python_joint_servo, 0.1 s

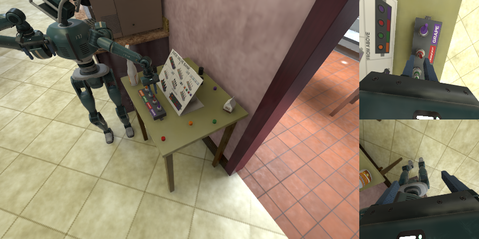R joints 133 43 -85 118 -45 103 -98, 279 -139 360, -1 0 -100, 0 -100 0, 110. L joints 113 -10 122 81 74 59 121, 549 438 128, 25 6 -97, 10 -99 -3, 24. Torso joints 493. Base. Camera 1412 316 907, -59 21 -78, 33 94 1
right.servo_j([2.319, 0.742, -1.490, 2.053, -0.780, 1.797, -1.710])
right.gripper.move(0.110)
left.servo_j([1.972, -0.172, 2.133, 1.419, 1.290, 1.021, 2.108])
left.gripper.move(0.024)
torso.move(0.493)
base.move(0.000, 0.000, 0.000)

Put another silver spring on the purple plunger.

right.servo_j([2.319, 0.741, -1.491, 2.052, -0.781, 1.797, -1.711])
left.servo_j([2.029, -0.184, 2.114, 1.474, 1.251, 1.053, 1.942])
